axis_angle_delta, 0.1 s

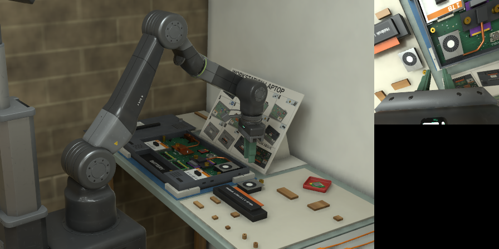R 611 -73 81, 0 0 -100, 38 93 0, 28. Base. Camera -621 -1328 827, 58 74 -34, 79 -61 1

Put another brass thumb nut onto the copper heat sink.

position: 0.6 -3.8 -1.2; rotation: 0.00 -0.01 1.00 11.5
base: 0.0 0.0 0.0
